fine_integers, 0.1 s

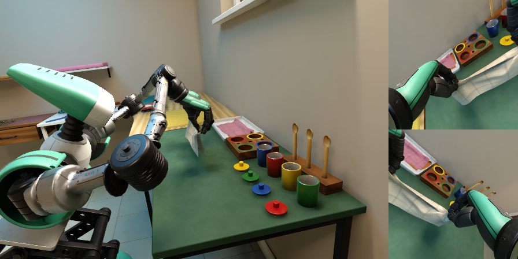R 597 -15 932, 0 1 -100, 100 1 0, 0, tips 18 42 123, 22 55 125, 4 56 125, -13 50 122, -28 52 110. L 602 173 930, 1 0 -100, -100 0 -1, 0, tips 16 -43 123, 22 -55 125, 4 -53 124, -13 -51 122, -28 -52 109. Base. Camera 466 -776 1189, 13 94 -31, 98 -18 -11
59716,-1529,93159,-22039,-22334,-55,0,1762,4170,12298,2163,5462,12508,427,5566,12485,-1281,5050,12151,-2810,5218,10960,60193,17316,92991,-22139,22164,-84,0,1574,-4299,12265,2154,-5528,12532,418,-5343,12374,-1285,-5050,12172,-2780,-5205,10933,0,0,0

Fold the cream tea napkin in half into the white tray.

59702,-1513,93171,-22049,-22339,-35,0,1766,5564,11729,2034,4620,12152,385,5132,12298,-1280,5106,12149,-2791,5303,10960,60172,17358,93002,-22142,22170,-92,0,1679,-5605,11714,2044,-4539,12148,433,-5092,12257,-1285,-5130,12172,-2761,-5269,10932,1664,5669,86
